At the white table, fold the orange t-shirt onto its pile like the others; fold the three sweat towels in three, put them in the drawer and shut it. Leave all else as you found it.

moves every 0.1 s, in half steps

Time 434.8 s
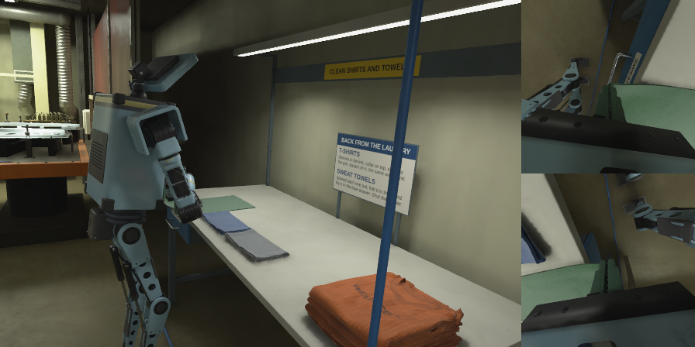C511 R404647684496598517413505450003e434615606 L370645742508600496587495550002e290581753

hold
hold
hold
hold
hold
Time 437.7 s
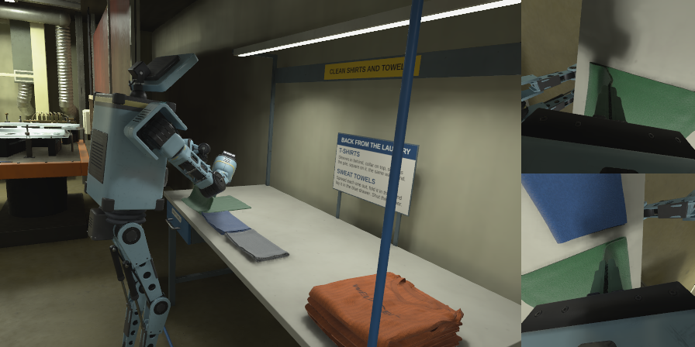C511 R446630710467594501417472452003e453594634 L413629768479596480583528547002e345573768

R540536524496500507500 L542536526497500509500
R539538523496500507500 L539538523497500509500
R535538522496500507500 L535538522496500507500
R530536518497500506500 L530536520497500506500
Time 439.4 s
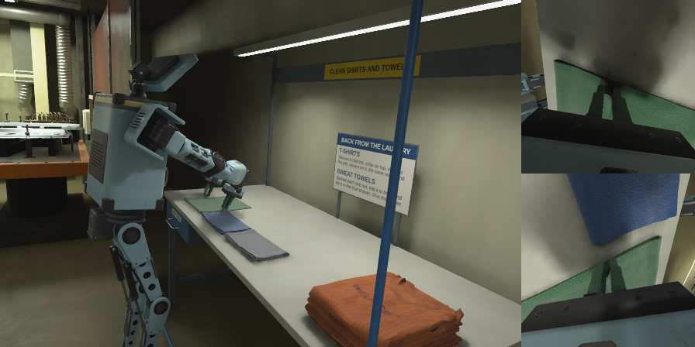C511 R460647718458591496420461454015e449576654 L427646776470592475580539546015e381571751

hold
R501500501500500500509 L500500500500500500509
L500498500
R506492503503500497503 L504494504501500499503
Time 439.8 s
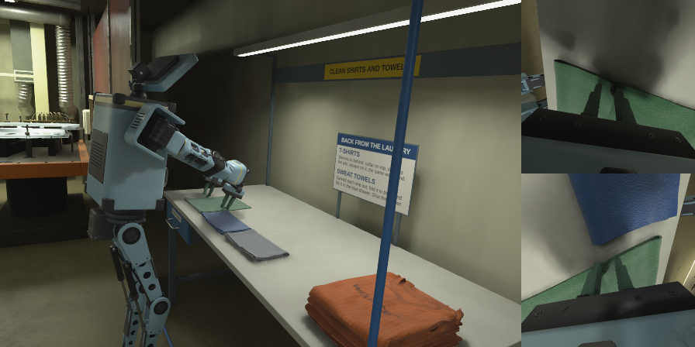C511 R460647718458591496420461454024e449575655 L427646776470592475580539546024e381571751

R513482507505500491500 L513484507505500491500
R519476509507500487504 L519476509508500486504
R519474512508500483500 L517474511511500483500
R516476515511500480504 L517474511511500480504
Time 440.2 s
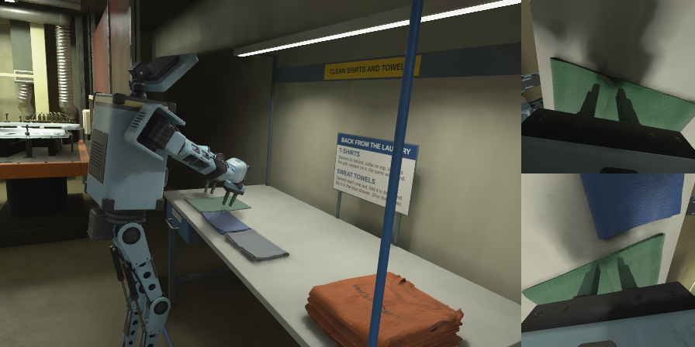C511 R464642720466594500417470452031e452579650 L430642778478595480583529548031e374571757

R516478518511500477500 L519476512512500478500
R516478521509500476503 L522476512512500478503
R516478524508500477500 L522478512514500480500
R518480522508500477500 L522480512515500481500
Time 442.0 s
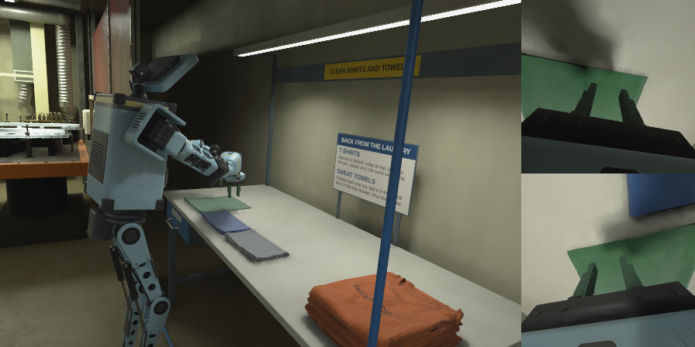C511 R472634730501599511414507450041e455580649 L441633784506600503586493550041e362571764

Re521528498 L500496500e492520520
Re524532498 L501492501501500499500e492520523
R503494500e525536499 Le494524524
Re526542502 L500496500e495528526
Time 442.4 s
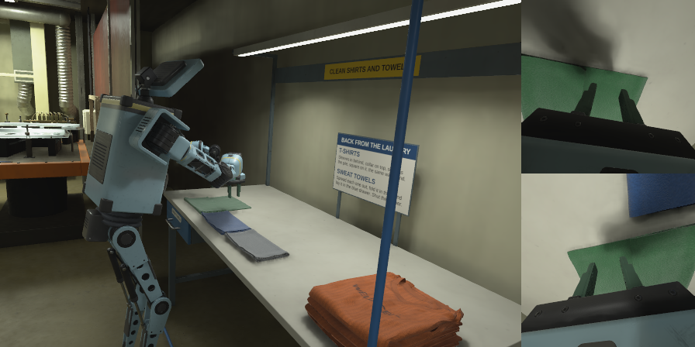C511 R472634730502599511414507450041e459587648 L441633784506600504586493550041e361576769

Re526544505 Le498532526
Re524546506 Le499534524
Re524546509 L500496500e499536524
Re523546511 Le502536521
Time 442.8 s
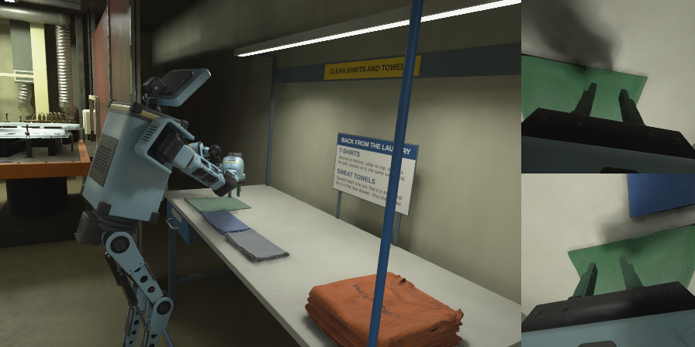C511 R472634730502599511414507450041e465597649 L441633784506600504586493550041e360584774

R500496500e519542512 L500498500e503536520
R500500500500502500500e516540512 Le506536517
R500500500e515538514 Le507534515
R500500500500500500500e515536514 L500500500e507532515
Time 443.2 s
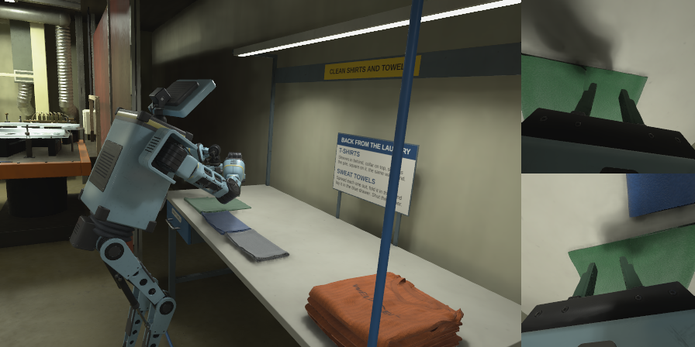C511 R472634730502599511413507451041e468606652 L441632784506600504586493550041e361592778

Re512534514 Le507532513
Re510530515 Le509532511
Re510530515 Le510530510
R499502499e513526512 L500502500e510530510
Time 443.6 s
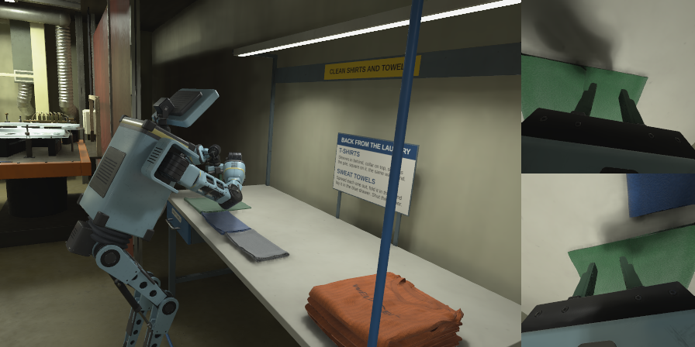C511 R472634730502599511414507450041e471613655 L441632784506600504587493550041e362599781

Re520514508 L500502500e510526507
Re524504504 Le509520505
R500502500e520502502 L500502500e507516504
Re514502502 Le506514503
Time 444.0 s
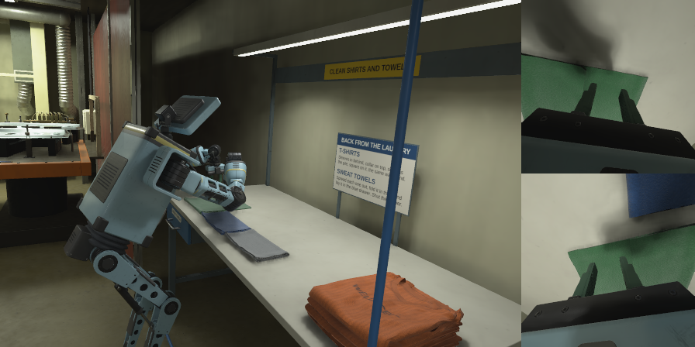C511 R472634730502599511414507450041e475615656 L441633784506600504587493550041e364604782

Re511502503 Le506512503
hold
Re506502500 Le504506501
R500502500
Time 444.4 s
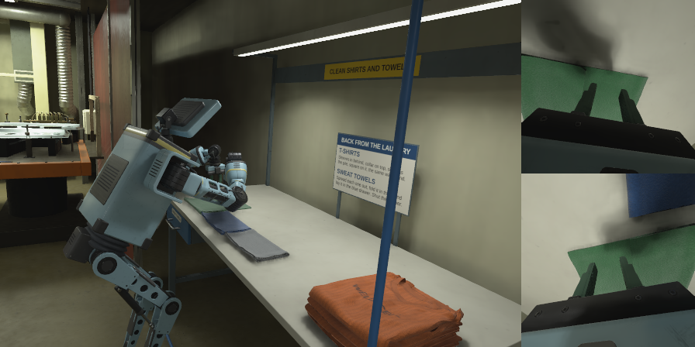C511 R472634730502599511414507450041e477615656 L441632784506600504587493550041e364605783

hold
hold
L500504500
hold
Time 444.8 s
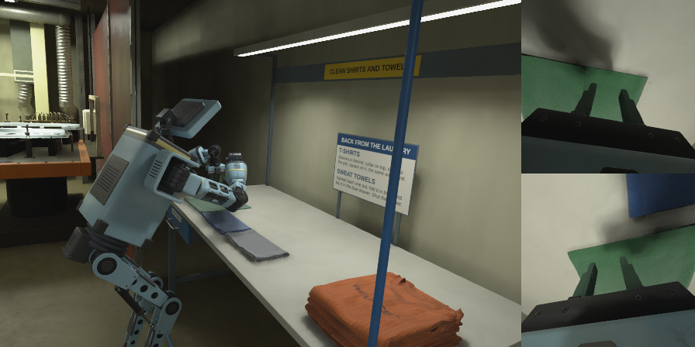C511 R472634730502599511414507450041e477615656 L441633784506600504587493550041e364606783

R503502503 L501504501
R513504510499500501500e509484503 L513506507499500501500e510486501
R525508518496500502500e513470504 L524510515499500504500e520476502
R535512522496500502500e509470508 L532512519499500504500e527472501
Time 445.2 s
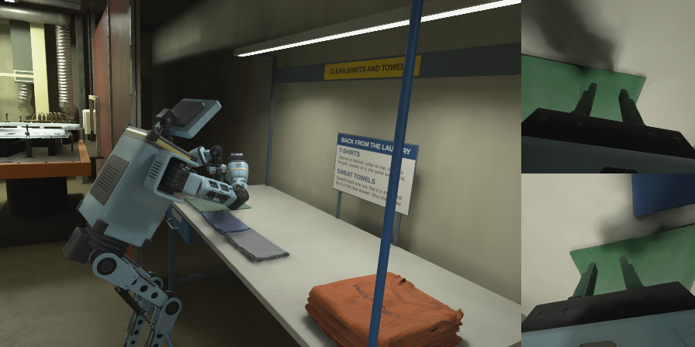C511 R475635732501600510413506450041e479612657 L443634785505600503587494550041e367603783

R536516523497500503500 L535518522497500503500e528476496
R535518525497500503500 L533520523497500503500
R535522525496500502500 L535524522499500504500
R536528523496500502500 L535528522499500504500
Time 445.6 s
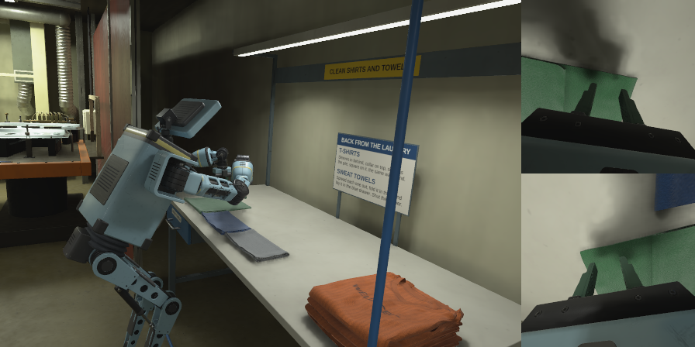C511 R482639737499600507413503450041e478607660 L451638790502600501587498550041e374600781

R535528522497500503500 L533528520
R532530519497500503500 L530530520499498501500
R527530518 L527532518499498501500
R526532516499500499500 L524534515499500501500
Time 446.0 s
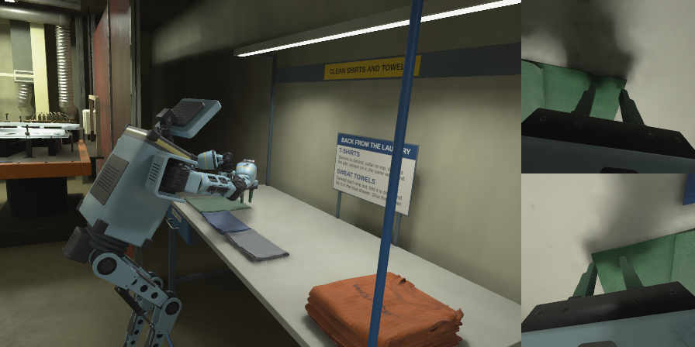C511 R490645741497600505413500450041e475604665 L457644794500600500586500550041e382600777

R520536514 L522534512
R512534508500500500500 L514534508
R506528503 L504530504
R503518500 L500518500
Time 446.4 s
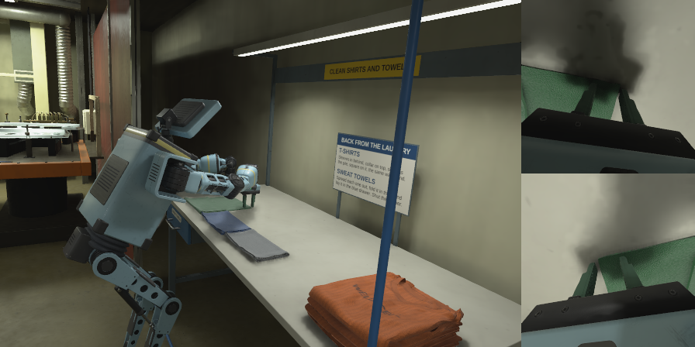C511 R493652743497600504413499450041e472603667 L460651796500600499586501550041e386601775

L500506500500500500497
L500508500501500501490
hold
L500508500500500500510
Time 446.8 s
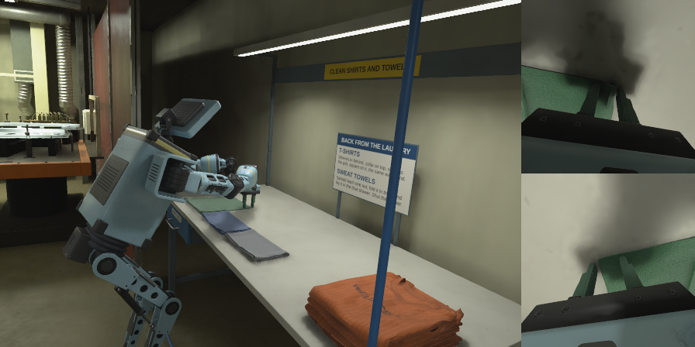C511 R492652743497600504413499450041e472603667 L460651796499600500587501550031e386601774

hold
hold
R500508500500500500494 L500508500500500500494
L499508499
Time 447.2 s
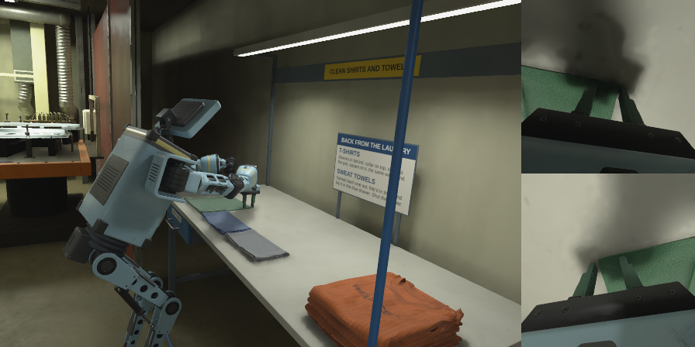C511 R492652743497600504414499450041e472603667 L460651795499600500587501550036e386601774

R499508499500500500489 L496508499501500499494
R497508497 L494508497
R496508496499500499484 L494508497500500500495
R496508496 L494508497
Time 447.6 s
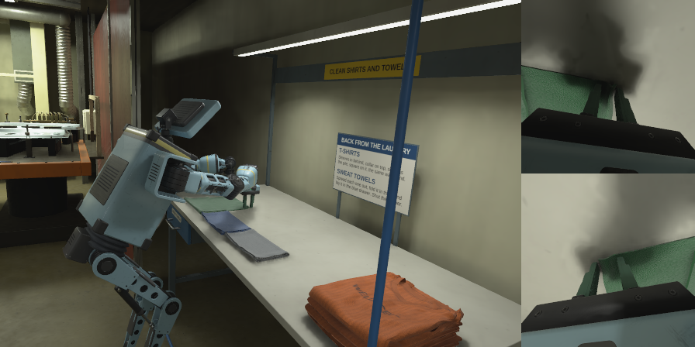C511 R492652742497600504414499450033e472604667 L460651795500600500587500550025e385602775

R497508497501502499494 L496508499500500500495
R497508497 L494508497
R497508497500500500495 L496508499500500500495
R496508496 L494508497
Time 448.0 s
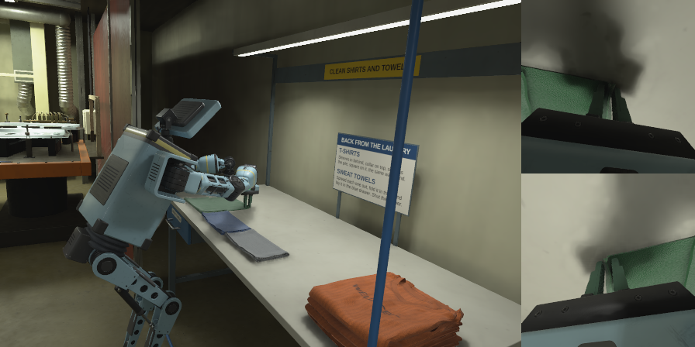C511 R491652742497600505413500450015e473605666 L459651794500600500587500550015e384602776

R496508496500500500495 L494508497500500500495
R496508496 L494508497
R496508496499500501497 L494510497499500501497
R496508496 L494510497
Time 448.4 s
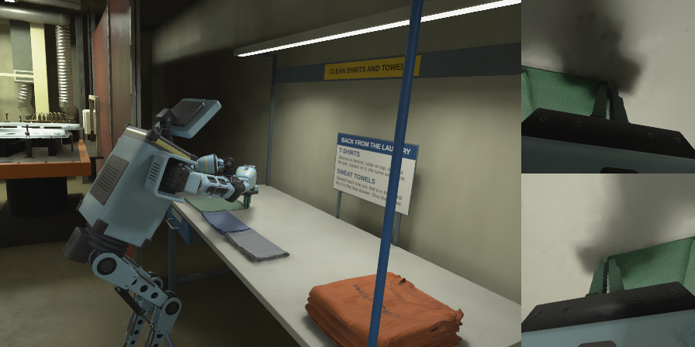C511 R490652741497600505414500450006e474606665 L458651794500600500587500550007e383603776

R494508497 L494510497
L491510497
R496508496
hold
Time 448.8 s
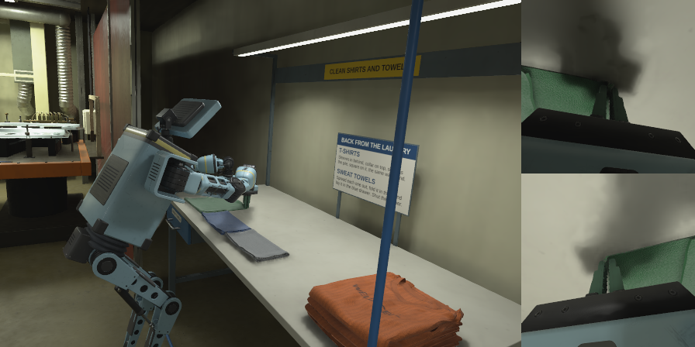C511 R489652741497600505414500450006e474607664 L457651793500600500587500550007e382603777

L496510499
hold
hold
hold
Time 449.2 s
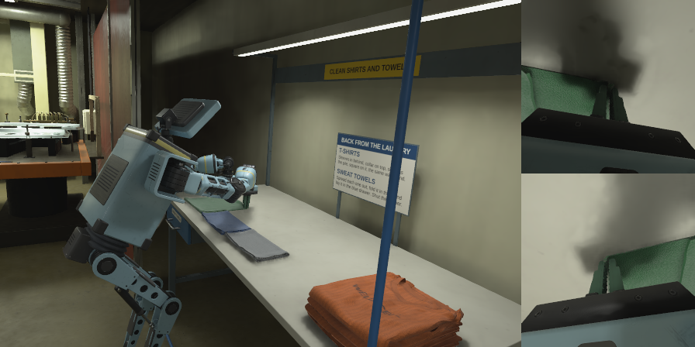C511 R489652741497600505414500450006e474607664 L457651793500600500587500550007e382603777

R496490496 L494492500
R491472495497500503500 L491476497499500504500
R488458492496500504500 L489460495497498506500
R484452491496500507500 L486450492497498506500
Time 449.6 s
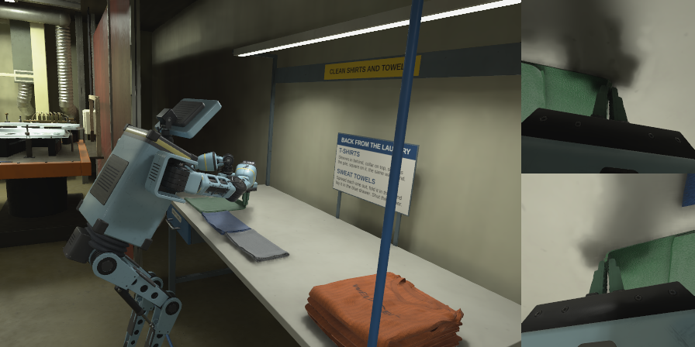C511 R487645739495600503414497450006e475605664 L455645793497600498586504550006e381601777

R481448488499500504500 L481446491
R477448486501500499500 L478448488500500500500
R470450482501500496500 L473448482500500497500e465470522
R465452478501500496500e519496482 L467452480501502496500e453460527
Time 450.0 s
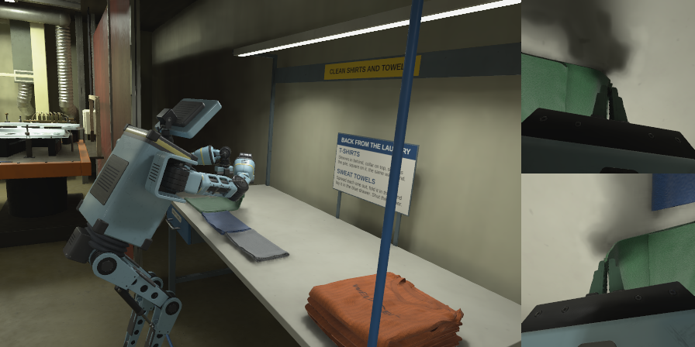C511 R481634736495600503414498450006e477604662 L450634790498600499586503550006e377596781

R461460477503500494500e525490480 L463460478503500494500e450470524
R460466476504500493500e525488477 L460468476503500494500
R460474476504500493500e522488480 L460474476504500493500
R461480477504500493500e521486481 L461480477504500493500
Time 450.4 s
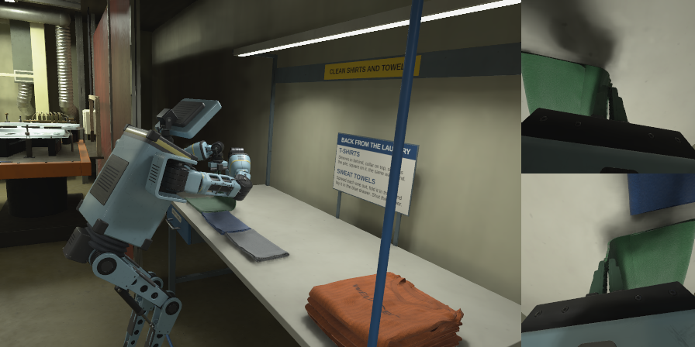C511 R474628732500600506414503450006e482601658 L443627786502600502587497550006e366592785

R463486478504500493500e519484482 L464486477504500493500
R468490481504500496500e517482485 L470490480504500493500
R481496488503500497500e510490490 L481496488
hold
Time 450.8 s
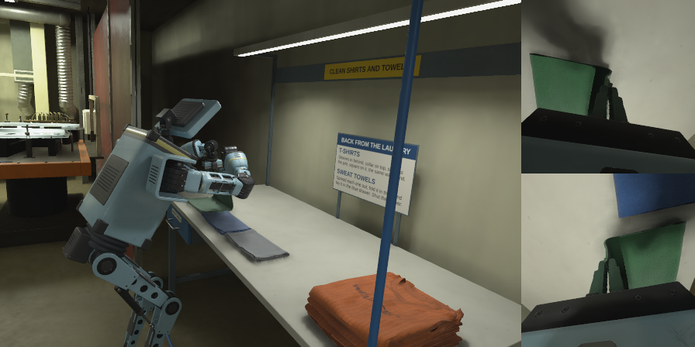C511 R467626728505599509414509450006e485598655 L436625782507600505586491550006e358592787

L500500500
R500502500499500501500
L500500500
hold
R501502501
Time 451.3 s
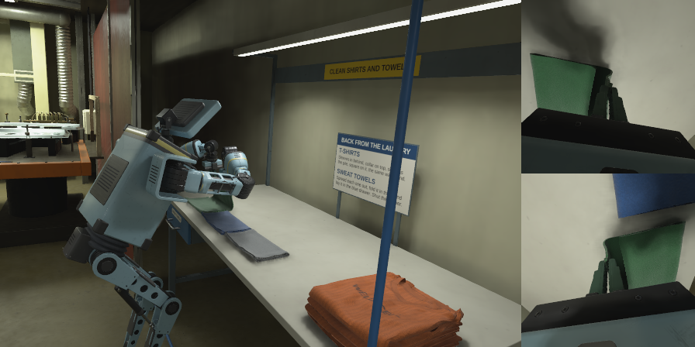C511 R467626728504600509414508450006e485598655 L436625782507600505586492550006e358592787

Re498492496 L500502500e497494497
Le494488497
R500500500e497486494 L500502500e494484497
R499506499e496488493 Le494486497
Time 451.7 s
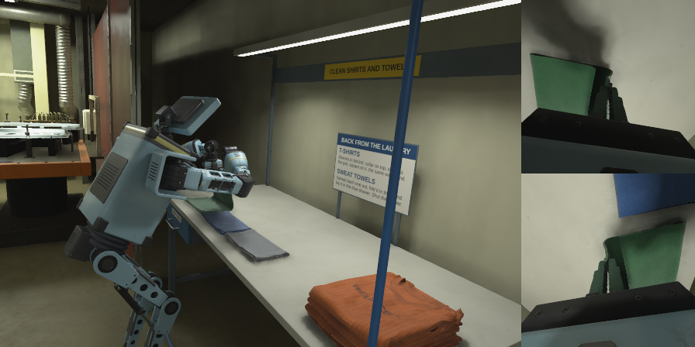C511 R467626728505600508414508450006e485597654 L436626782507600505586492550006e357590786

Re494482492 Le494480494
R500502500e494480492 Le494476494
R500504500e493478490 Le494474494
Re491476489 Le494474492
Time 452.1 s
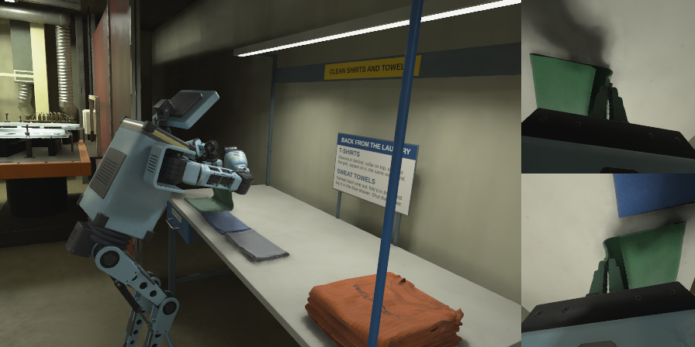C511 R467626728505600508414508450006e484592652 L436626782507600505586492550006e356585785

Re488472489 Le494470492
Re488472489 L500504500e494468489
R500504500e486470489 Le494468489
Re484468491 L499502499499500499500e495468487
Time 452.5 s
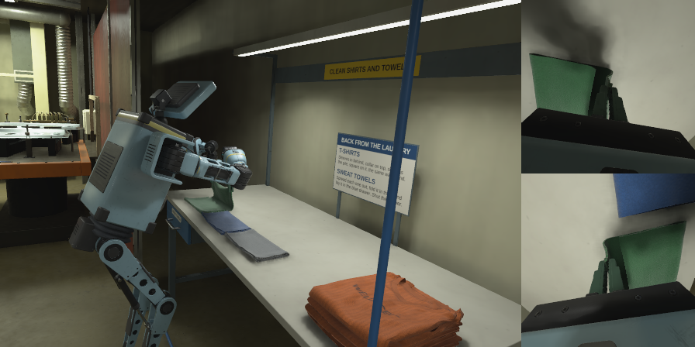C511 R467626728505600508414508450006e481586650 L436626782507600505586492550006e355578783

Re481466491 Le495468487
Re479466491 Le498468484
R500500500e476464491 L500500500e501464482
R500500500e474464492 Le502466480
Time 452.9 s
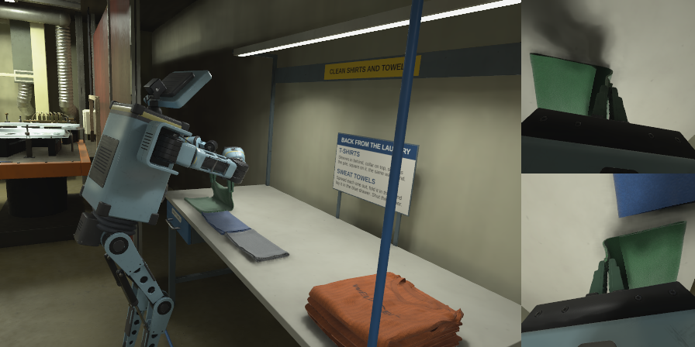C511 R467626728505600508414508450006e476578648 L436626782507600504586492550006e354571780

R499500499e477468495 L500500500e504472482
R499500499e480474495 Le504478484
R500498500e482478496 L500498500e502480486
Re484482499 Le503484489
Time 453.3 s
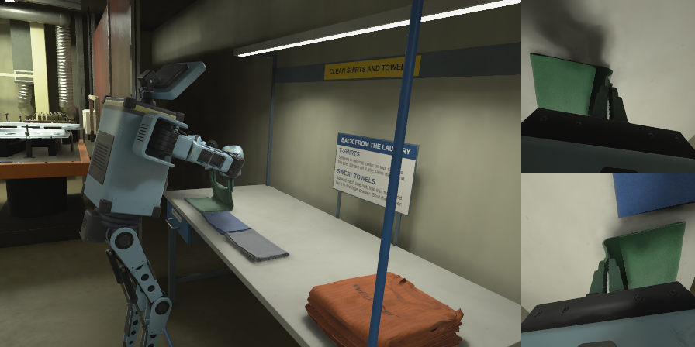C511 R467626728504600508414508450006e472572647 L436626782507600504586492550006e355565776

R499496501 L500496500
hold
hold
R501494501501500499500
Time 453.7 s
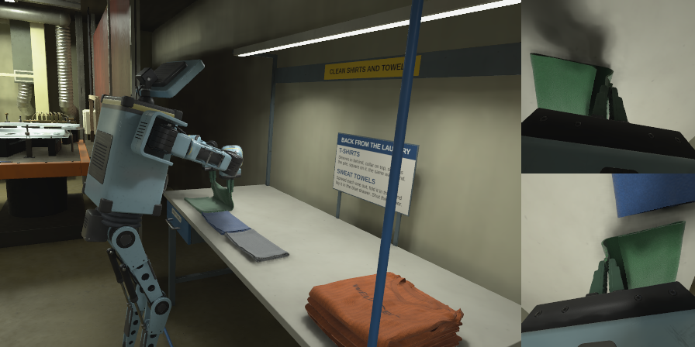C511 R467626728504600508414508450006e471571647 L436626782507600504586492550006e355564775

hold
hold
hold
R487498490501500499500 L486498492501500499500
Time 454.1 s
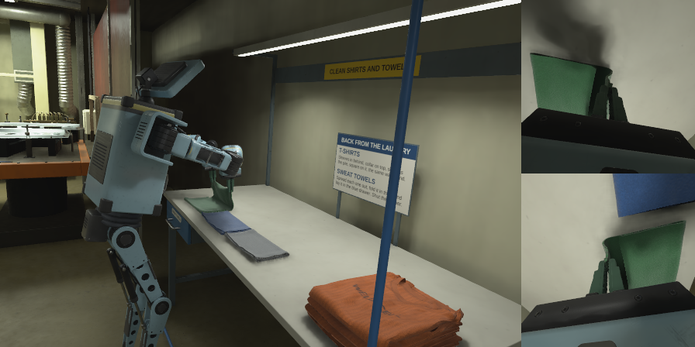C511 R467626728505600509414508450006e471571647 L436625782507600504586492550006e355564775

R471498481501500496500 L470498482503500497500
R458498474503500494500 L458498474503502494500
R455498474504500493500 L455498472504502493500
R453502472504500493500 L451502470504500493500
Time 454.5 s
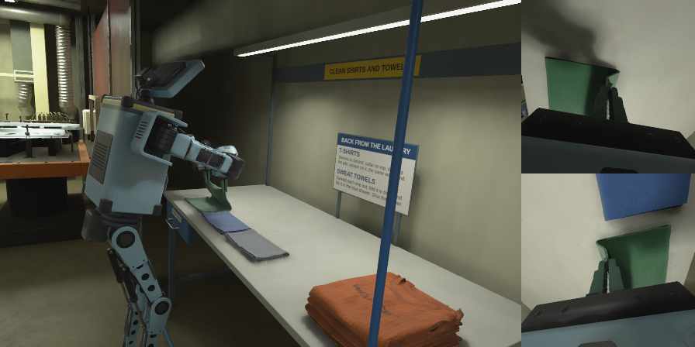C511 R458626723509599511414514450006e473573643 L427625776511599507586487549006e345564777

R451508470504500493500e484542479 L450506469504500493500
R451516470504500493500e464576477 L451514470503500491500
R451522473504500493500e453586477 L453522472503500491500
R458532474504502493500e457578479 L454532473503500494500
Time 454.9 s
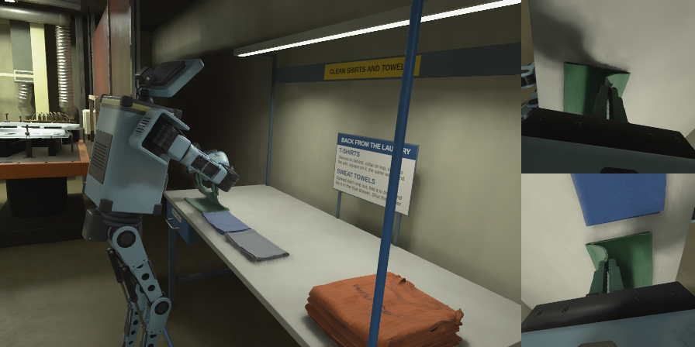C511 R448630717513598514415518451006e467587638 L418629771516598509585481549006e332565778

R467528480505502491500e461560480 L463528478504500493500
R471532481504500493500e467546483 L471532481503500494500
R477530486503500494500e474536484 L478528485503500494500
R487520493501500496500 L487518493
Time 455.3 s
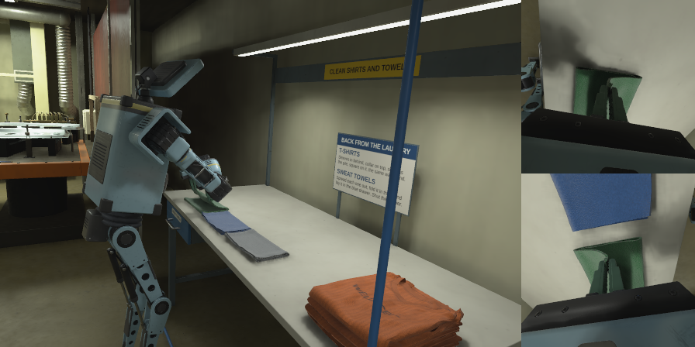C511 R442637713519597516416525452006e460598634 L411636767521597512584475548006e325566777

hold
hold
hold
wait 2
R501500501 L501500501 B499501500
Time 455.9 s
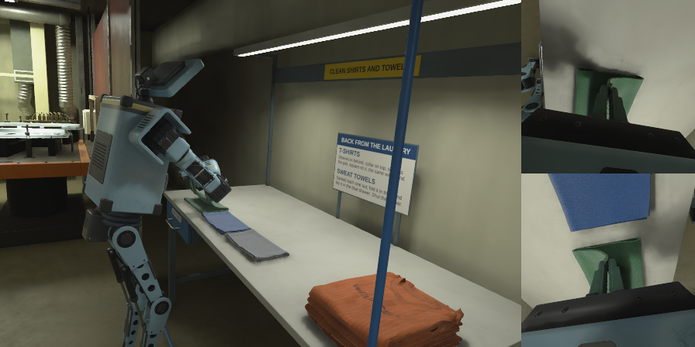C511 R441637713519597517416525452006e459598634 L410636767521597512584475548006e324566777

R507500504 L507500504 B497501500
R510500507 L510498507 B494501500
R513498510 L514498508 B492501500
R517498511 L519498509 B489501500
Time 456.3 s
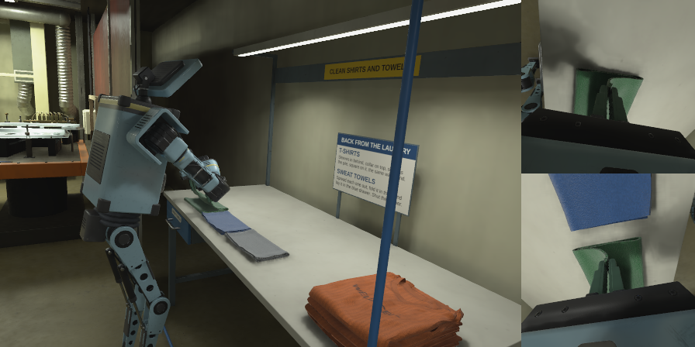C511 R442637713519597517416525452006e457598634 L411636767521597512584475548006e324567776

R520498514 L520500514 B487501500
R523500514 L522500515501500499500 B486501500
R524500515 L526498516 B486501500
R524500515 L526498516 B485501500
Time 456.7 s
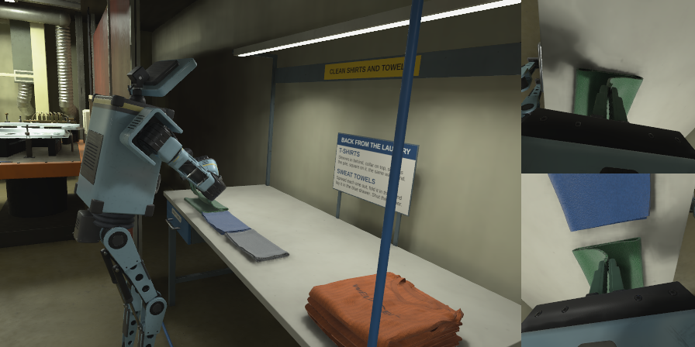C511 R441637713519597517416525452006e453596632 L411636767522597513584475548006e323568773

R526498516 L526500516 B485502500
R524498515 L524500515 B486502500
R522500515 L523500516 B486501500
R520502514 L520500514 B488501500
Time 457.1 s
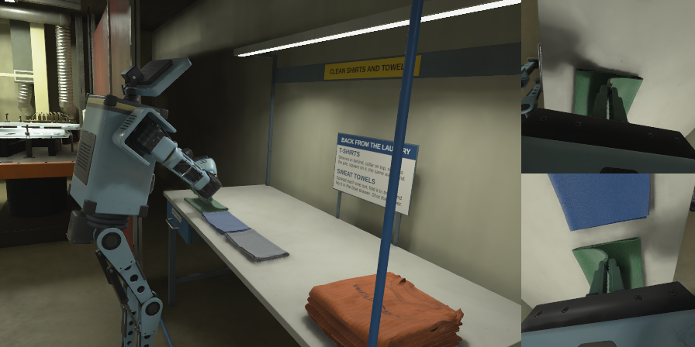C511 R441637713519597516416525452006e448594630 L410636767522597512584475548006e322568769

R519500509 L517500511 B490501500
R514498508 L516500509 B492501500
R510500507 L510500507 B494501500
R504500504
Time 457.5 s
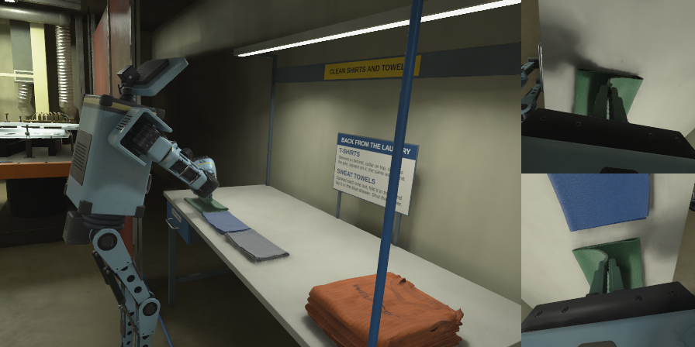C511 R441637713519597517416525452006e446593629 L410636767522597512584475548006e322569767

L501500501
hold
hold
hold
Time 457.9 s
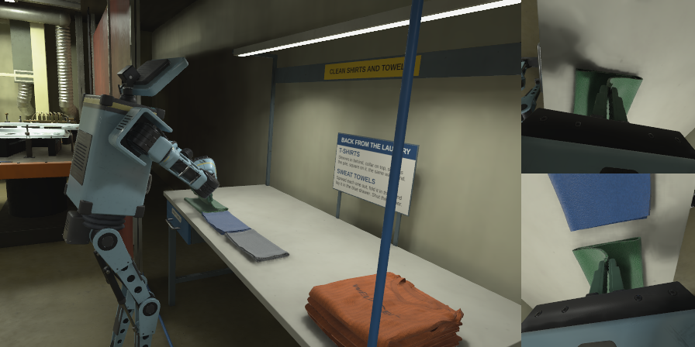C511 R441637713519597517416525452006e446593629 L411636767522597512584475548006e322569767

hold
R491510495503500494500 L491508495503500494500
R484520491507500490500 L486518489507500490500
R480526489510500487500 L480528486508500486500
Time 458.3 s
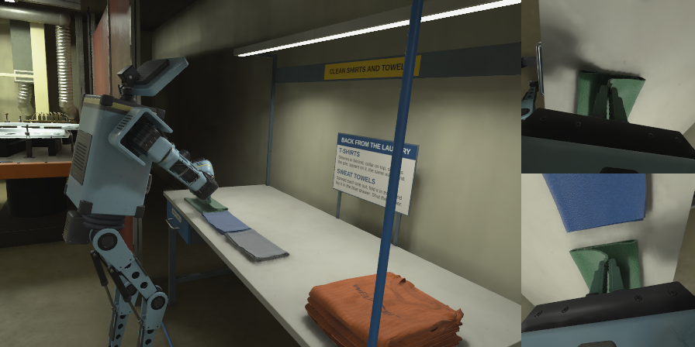C511 R439640712524595520417531453006e445595628 L408639766526595516583469547006e319569767

R481528488509500484500 L481530488509500484500
R484532491509500484500 L483530489509500484500
R487528493508500488500 L490526490507500487500
R493516496504500493500 L494516494503500491500
